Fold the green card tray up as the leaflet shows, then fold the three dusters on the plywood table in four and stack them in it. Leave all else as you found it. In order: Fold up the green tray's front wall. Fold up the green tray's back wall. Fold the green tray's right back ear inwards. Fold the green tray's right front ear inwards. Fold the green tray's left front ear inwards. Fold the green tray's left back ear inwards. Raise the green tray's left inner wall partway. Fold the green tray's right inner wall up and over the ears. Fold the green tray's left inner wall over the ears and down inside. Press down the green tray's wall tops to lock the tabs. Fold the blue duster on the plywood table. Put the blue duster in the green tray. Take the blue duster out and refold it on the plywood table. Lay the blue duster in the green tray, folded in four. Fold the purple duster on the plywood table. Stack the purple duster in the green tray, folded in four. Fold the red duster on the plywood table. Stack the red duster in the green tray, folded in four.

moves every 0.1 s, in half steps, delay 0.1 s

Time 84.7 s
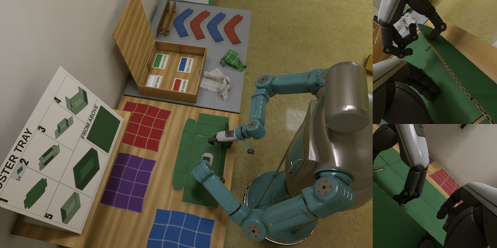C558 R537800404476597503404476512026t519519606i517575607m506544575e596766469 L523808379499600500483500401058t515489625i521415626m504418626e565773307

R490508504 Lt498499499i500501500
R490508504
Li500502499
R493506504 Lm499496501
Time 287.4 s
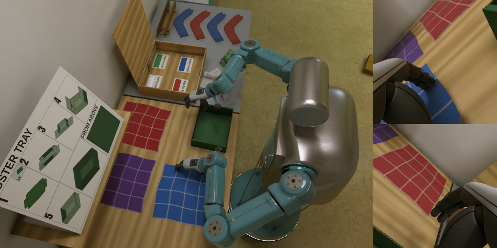C558 R510777444498600500403498525063t515508624i521585625m504585625e574739500 L504809375498600500598502478096t516507622i521394624m504394625e529753296

Lt500503500
Lt500503500
Lt500503499
Lt500501500m501501500
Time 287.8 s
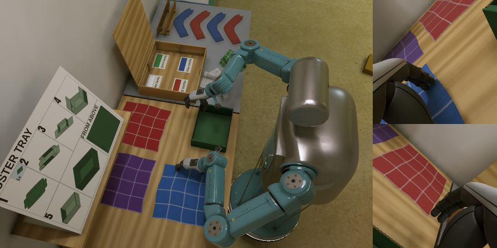C558 R510777444498600500403498525063t515508624i521585625m504585625e574739500 L504809375498600500598502478096t516511623i521394624m504394626e529753296

hold
Lt500499500
Lt500498500
Lt500497500
Lt500496501
Lt501496501
Lt501498501
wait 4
Lt500500499
hold
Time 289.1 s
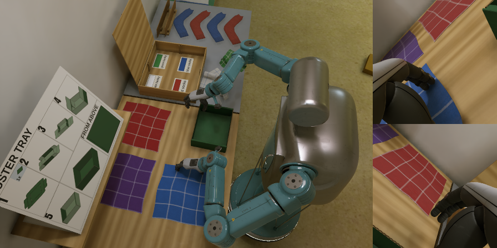C558 R510777444498600500403498525063t515508624i521585625m504585625e574739500 L504809375498600500598502478096t516508624i521394624m504394625e529753296

hold
Lt501499501
hold
Lm499500500
hold
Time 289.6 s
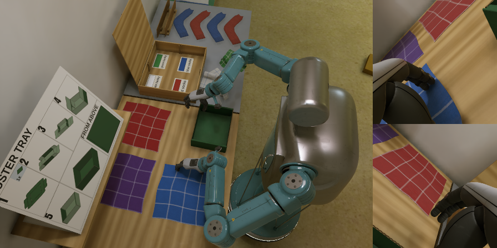C558 R510777444498600500403498525063t515508624i521585625m504585625e574739500 L504809375498600500598502478096t516508623i521394624m504394625e529753296

hold
Lt500500499
hold
Lm500501500
Lt501499500
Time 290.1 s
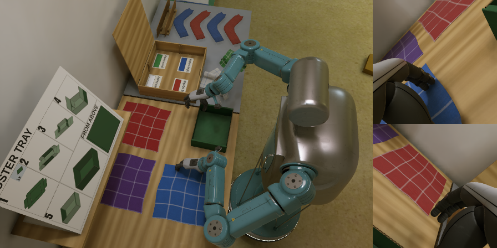C558 R510777444498600500403498525063t515508624i521585625m504585625e574739500 L504809376498600500598502478096t516507623i521394624m504393625e529753296

Lt501499501
hold
Lm501500501
hold
hold
hold
Lt501500500m500501500
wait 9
R500500494 L500492500
R500500489500498500500 L500482500
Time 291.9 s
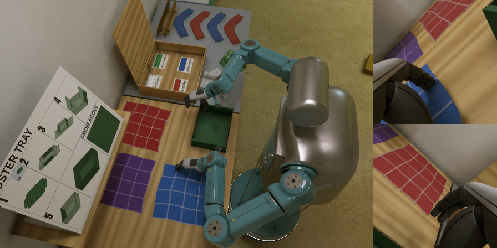C558 R510777444498600500403498525063t515508624i521585625m504585625e574739500 L504809375498600500598502478096t516507623i521394624m504394625e529753296

R501500490 L499484499t499502500
L499492499t499504500
Lt499505500m500499500
hold
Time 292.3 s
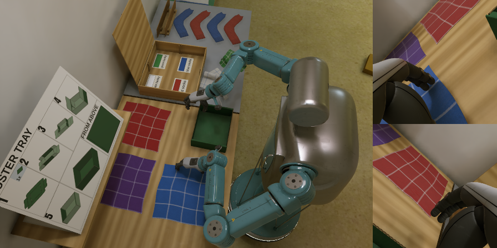C558 R510777442498600500403498524063t515508624i521585625m504585625e573739499 L504806375499600500598502478096t516510624i521394624m504394626e528752296

hold
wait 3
R500500489t500505500i500496500m500495500 L500492500t499492501i500509501m500505499
R500500477i500495500 L500482497t499486501i500515501m500510499
R499500470i500498500m500499500 L497476486500498500500t500485501i500515501m500512500
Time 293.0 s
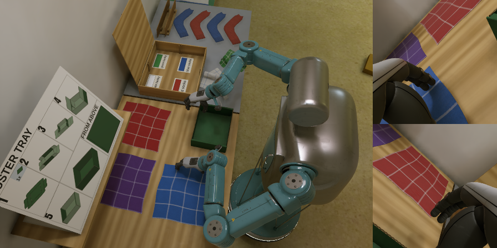C558 R510777441498600500403498524059t515510624i521584625m504583625e573739498 L504805375498600500598502478094t515508624i521400625m504396625e528752296

R499500467500498500500t500512499i500494499m500497499 L494478472t500488500i500513500m500513500
R499500465t500502500i500498500m500499500 L490480456500496500500t500488500i500512500m500513500
R499500462500498500500t500507500i500494500m500495500 L490482445t500494500i500505500m500512500
R497502452t500495501i500502501m500500501 L490488442501496501500t500494500i500504500m500505500
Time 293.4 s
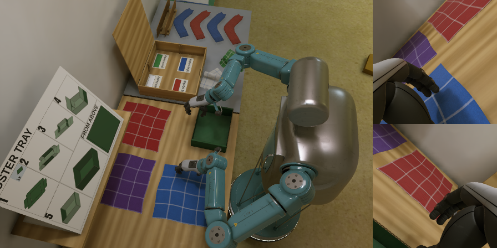C558 R510777435498600500403498524047t515518624i521579625m504580625e568740494 L503801370498600500598502480065t515493624i521416625m504411625e529749291

R496506445500498500500m500501500 L489492443m500505500e525474449
R494510435500496500500 L490496445t500497500i500503500m499500500e525472452
R493512431 L490500445t500490499i500508499m500503499
R493514425500498500500e463506438 L491502443t500499500i500501500m500501500
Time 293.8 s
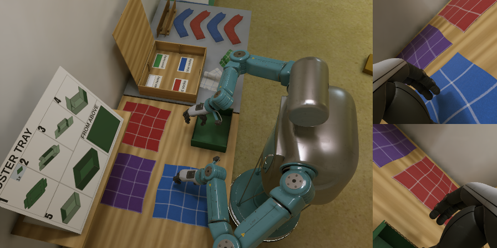C558 R509778422498600500402498522052t515514625i521580626m504581625e561742485 L500799356498600501598503482053t515487624i521420625m504418625e535744280

R491518421500496500500e466504435 L490502442i500498500m500502500
R491518421 L490500442
R493520422500498500500 L491502441
R493522425500498500500 L491502443
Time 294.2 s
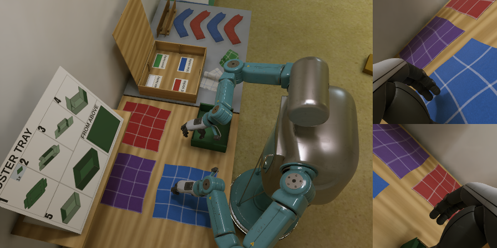C558 R507782405499600500402499520052t515513625i521580626m504581625e554743472 L498799344498600501598502482051t515486624i521420625m504420625e542739270

R493524428500496500500 L493502445
R493528431 L493502448
R494534432e490510439 L491504452
R494542435 L491504458
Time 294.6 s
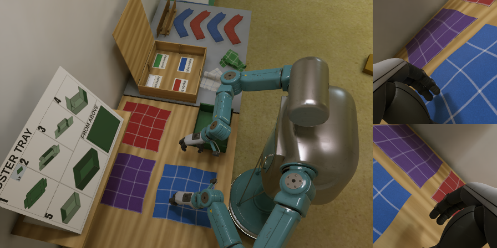C558 R505787390499600501402499518052t515513625i521580626m504581625e550746457 L496800333498600501598502482051t515486624i521420625m504420625e550734263

R493544439 L493504465
R494546452 L494504472
R496544465 L494508477
R496540476 L496514479
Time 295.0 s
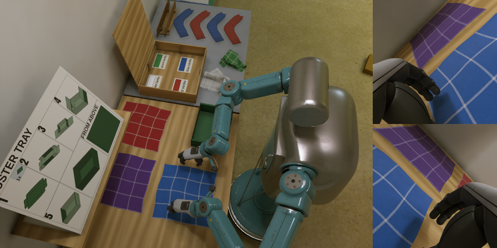C558 R504797378499600501402499518052t515513625i521580626m504581625e550750445 L495800326498600501598502482051t515486624i521420625m504420625e554731260

R496536484 L496520482
R499534490 L497522486
R499530493 L497522489
R500520497 L499516493
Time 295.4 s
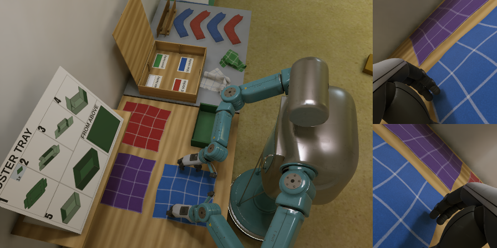C558 R503804375499600501402499518052t515513625i521580626m504581625e551753440 L494804322498600501598502482051t515486624i521420625m504420625e556731259

hold
hold
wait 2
R497506500 L499506501
R497512500 L499512501
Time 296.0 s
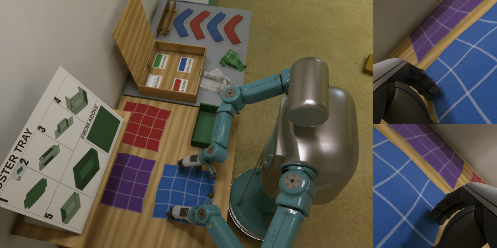C558 R503806375499600501402499518052t515513625i521580626m504581625e552754440 L494806322498600501598502482051t515486624i521420625m504420625e556732259

R500514500e500500500 L499514501
R501510499 L500510500
R500506500 L500508500
R500508500
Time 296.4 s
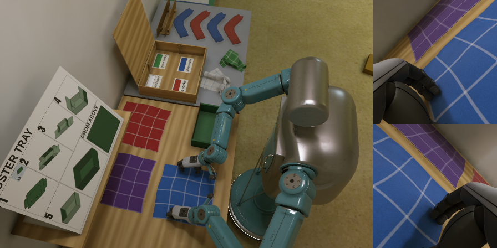C558 R503808375499600500402499518053t515513625i521580626m504581625e552754440 L493808322498600501598502482051t515486624i521420625m504420625e555733259

L501508499
hold
Lt501501500
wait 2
Rt500506500i500495500m500495500 Lt501496500i500505500m500504500
R501506501 L500506497
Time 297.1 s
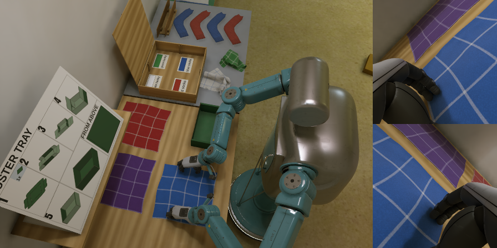C558 R503808375499600500402499518053t515513625i521580626m504581625e552755440 L493808322498600501598502481051t515486624i521420625m504420625e555733260

Ri500494500m500495500 Lt500495500i500505500m500504500
Rt500505500i500493500m500495500 L499504499i500505500m500504500
R499506501t500505500i500493500m500495500 Lm500504500
Ri500493500m500495500 Lt500496500i500504500m500504500
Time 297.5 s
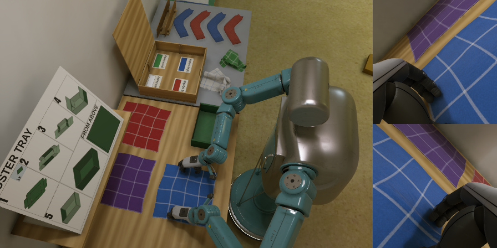C558 R503808375499600500402499518043t515516625i521574626m504575625e552755440 L494808322498600501598502481044t515484624i521426625m504424625e555733260

Rt500505500i500493500m500495500 Lt500496500i500504500m500504500
Rt500506499i500493499m500495500 Lt501495500i500504500m500504500
Ri500492499m500495500 Li500504500m500504500
Rt500506500i500493500m500495500 Lt500495500i500504500m500504500
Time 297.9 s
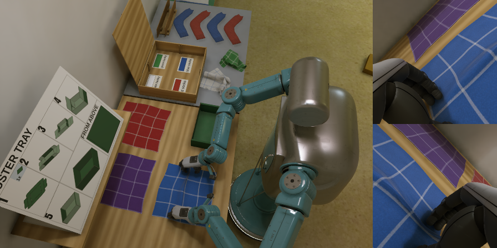C558 R503808375499600500402499518033t515519625i521565626m504568625e552755440 L493808322498600501598502481036t515481624i521431625m504430625e555733260

Rm500495500 Lt500495500i500504500m500504500
Rt500504500i500495500m500495500 Li500504500m500504500
Rt500506500i500493500m500495500 Lt500495500i500504500m500504500
Rt500507500i500493500m500495500 Lt500495500i500504500m500504500
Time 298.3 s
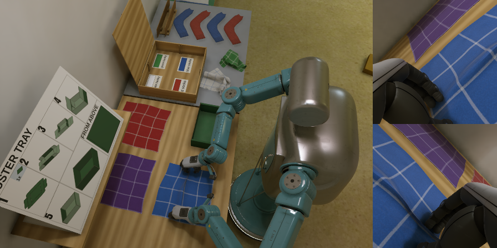C558 R503808375499600500402499518022t515523625i521558626m504562625e552755440 L493808322498600501598502481028t515478624i521436625m504434625e555733260

Ri500493499m500495500 Lt500495500i500504500m500504500
Rt500507500i500492498m500495500 Lt500495500i500505500m500504500
Rt501508499m500495500 Lt500495500i500505500m500504500
Rt501508499m500495500 Lt500494500i500505500m500504500
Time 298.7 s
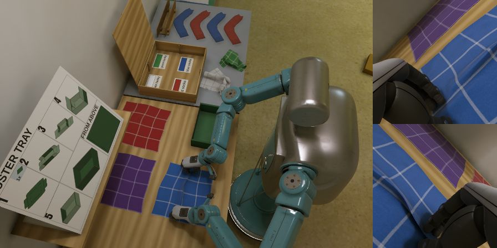C558 R503808375499600500402499518011t515528625i521551626m505556625e552755440 L493808322498600501598502481019t515474624i521440625m504439625e555733260

Rt500502499m500495500 Lt500494500i500505500m500504500
Rm500495500 Lt500494500i500505500m500504500
Rm500494500 Lt500494500i500505500m500504500
Rt501513497i499495498m500497498 Lt500494499i500506499m500504500
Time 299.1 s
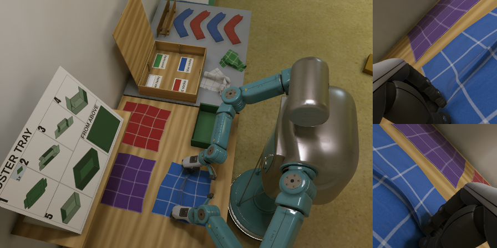C558 R503808375499600500402499518004t515531625i521548625m504552626e552755440 L493808322498600501598502481009t515469625i521446626m504444625e555733260

Rt502523493i499488495m500496496 Lt500494499i500506498m500505500
Rt503532488i498482491m500493495 Lt500494499m500505500
Rt503530488 Lt500499500i500501500m500505500
Rm501493496 Lt500494498i499503499m500501499
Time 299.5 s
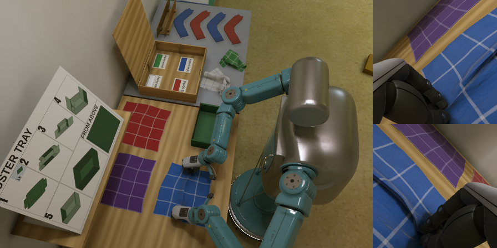C558 R503808375499600500402499518000t515535624i524546624m504548624e552755440 L493808322498600501598503481001t515465625i522450625m504449625e555733260

Rt504528488i496482490m502492496 Lt501483494i498511495m500504497
Ri497481490 Lt503473489i498518492m501507496
Rm500491496 Lt503470487i498520490m501509495
Rt504528488
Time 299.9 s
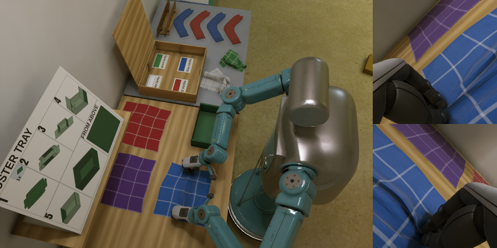C558 R503808375499600500402499518000t514537624i522548625m507548624e552755440 L493808322497600501598503481000t515464624i520450625m504451624e555733260

hold
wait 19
Lt503475489i498516493m500504497
Lt501493497i500497500m499490501
Lt499515500i500477501m500476502
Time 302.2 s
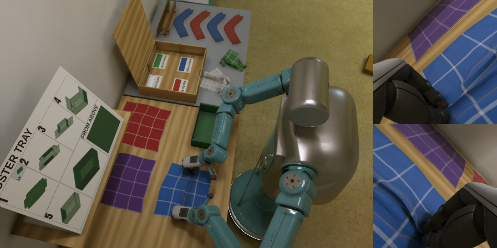C558 R503808375499600500402498518000t514537624i522548625m505548625e552755440 L493808322497600501598503482000t516464624i522450626m504452624e555733260

Lt499524500i500472500m500472501
Lt499527501i499475499
Lt500517500i498478497m500482499
Lt500511500i499489499m500492500
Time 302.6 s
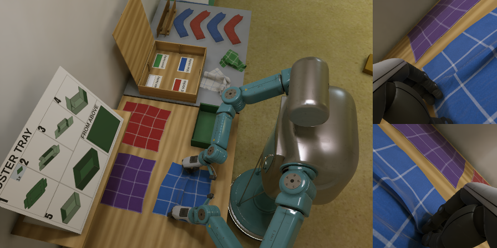C558 R503808375499600500402498518000t514537624i522548625m505548625e552755440 L493808322497600501598503481040t515480624i522425626m504425625e555733260

Lt500507499i500498500m500498500
Li501504501
Lt500504500
Lt500495501i500501501
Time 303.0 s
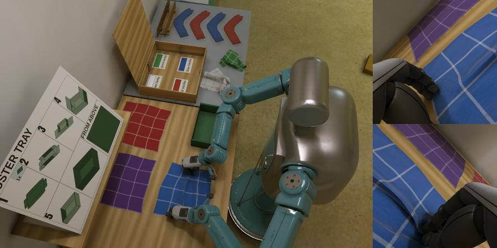C558 R503808375499600500402499518000t514537624i522548625m505548625e552755440 L493808322498600501598502482057t515490623i521418625m504419625e555733260

Lt500489500i500503500
Lt501485500i500505500m500503500
Lt501487499i500505499
Lt500493500i500504500m500503500
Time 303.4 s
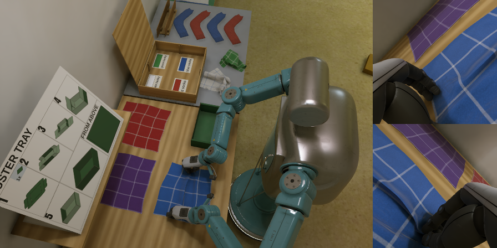C558 R503808375498600500402498518000t514537624i522548625m505548625e552755440 L494808322498600501598502482047t515483624i521421625m504420625e555733260

Lm500503500
Lm500503500
Lt500501500
Lm500502500
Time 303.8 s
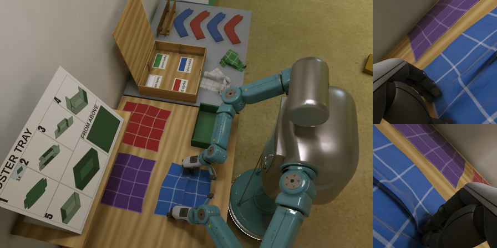C558 R503808375498600500402498518000t514537624i522548625m505548625e552755440 L493808322498600501598502481037t515477624i521425625m504424625e555733260

hold
hold
hold
Lt500501501
Li500499500
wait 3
Li500501500
hold
hold
L500506500499500499500
L500506500499500496500
hold
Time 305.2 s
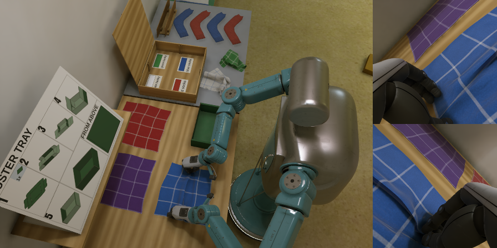C558 R503808375498600500402498518000t514537624i522548625m505548625e552755440 L493808322499600500598501481036t515477624i521425625m504425625e555733260

Lt500501500
hold
hold
hold
L500506497500500500500
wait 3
Lt500495500i500504500m500503500
Lt501485497i500510499m500506499
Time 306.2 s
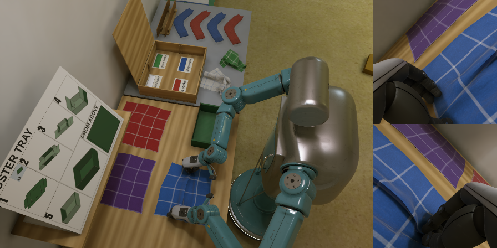C558 R503808375498600500402498518000t514537624i522548625m505548625e552755440 L493808322499600500598501481036t515477624i521425625m504426625e555733260

Lt502475493i499516497m500509498
Lt502474491i499517495m500510497
Li499514496m500509498
Lt501490496m500507499
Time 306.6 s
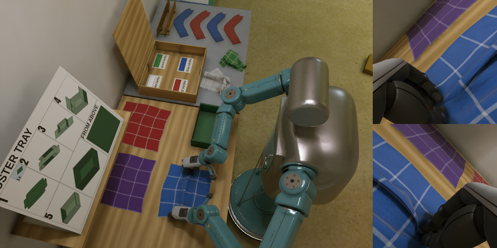C558 R503808375499600500402499518000t514537624i522548625m505548625e552755440 L493809322499600500598501481004t517456619i520439623m504434623e555733260

L500502500t501491497i500510498
Lt501490497i500511497m500504500
Lt501488495i500512496m500504499
Lt501487494i500513495m500505499
Lt501487494i500514495m500505499
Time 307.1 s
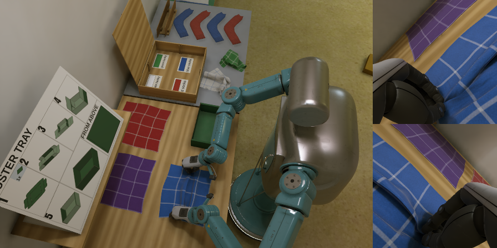C558 R503808375499600500402498518000t514537624i522548625m505548625e552755440 L493809322499600500598501481000t517454619i520441624m504441623e555733260

Lt501486494
Li499514495m500505499
L500504500500500500500t501485493
Lt502484493i499515495m501505498
Lm501505498
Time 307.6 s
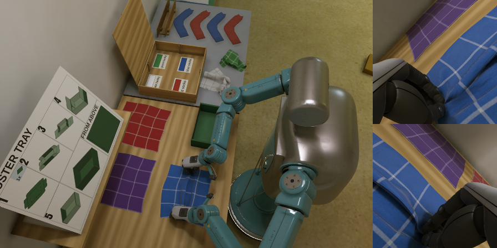C558 R503808375499600500402499518000t514537624i522548625m505548625e552755440 L493809322499600501598501481000t516454620i521442624m504444623e555733260

Li499515494m501506498
Lt502482492i499515494
Lm500507498
Li498516493
Lt502481491m500507497
Lm500506497
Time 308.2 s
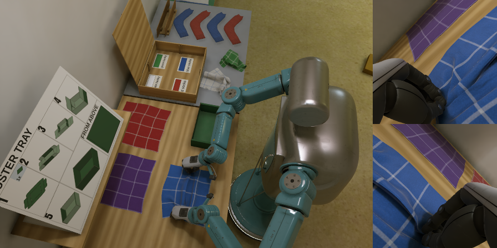C558 R503808375499600500402499518000t514537624i522548625m505548625e552755440 L493809322499600501598501481000t516450620i522446623m504446624e555733260

Li500514494
hold
hold
hold
hold
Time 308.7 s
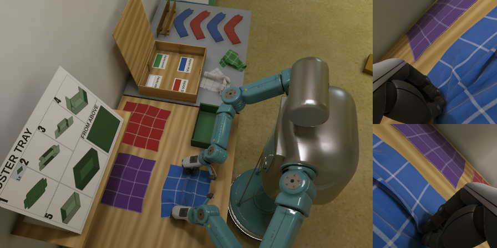C558 R503808375498600500402498518000t514537624i522548625m505548625e552755440 L493809322499600501598501481000t514450620i521445624m504447623e555733260

R500498503 L500494497
R500488503 L500482497
R500474503 L499468499t504485493
R501462501 L499460501
R500452500 L500454500i498515493
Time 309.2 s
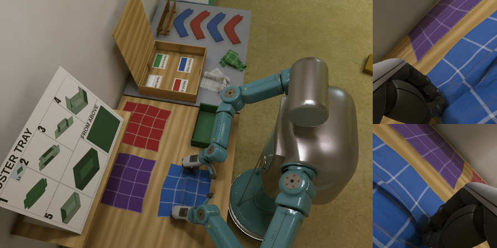C558 R503806375499600500402499518000t514538624i521548625m505548625e552754440 L493805321499600500598501481000t514449620i521445624m504448623e556731259

R499450501 L500450500t501510504i500499501m500498502
R497446503e489470506 L499446501t501508504i500502501m500501502
R496442504e483456509 L497444506
R494440508500502500500e480448509 L492442509500502500500i500506500m500502501
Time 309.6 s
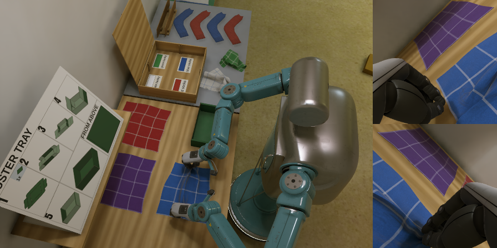C558 R503796375499600500402499518000t514538624i521548625m505548625e550749441 L493796322499600500598501481000t514451621i520443625m504447624e557728258

R494442511500504500500e482442510 L484442513500504500500t500503501i500502499m501500500
R489450514e486446511 L482448516t501499500i500504499m500501500
R492472511e493468507 L489470511t501498499i500504498m500501499
R496492504
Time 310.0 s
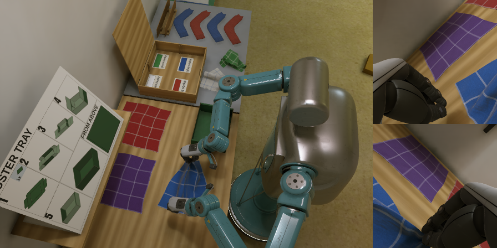C558 R501783378498600500402498520000t514538624i521547625m505548625e546738444 L491783324499600501598501480000t515456624i521446626m504448625e556726258

L499500501
Lm500501500
R500500500500502500500
hold
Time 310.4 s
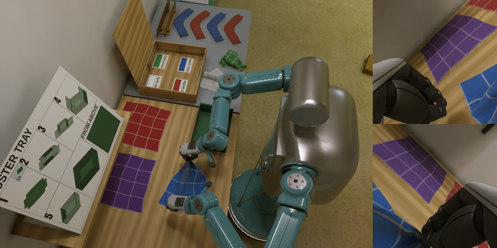C558 R501782378499600500402498520000t514538624i521547625m505548625e546736444 L490782325499600501598501480000t515456623i522447625m504449625e555726259

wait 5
Lt500498500i500502500
hold
L501502501t500499500i500501500m500499500
L503508503500498500500t500513502i500489501m500487502
L506514506t500528503i500475502m499468503
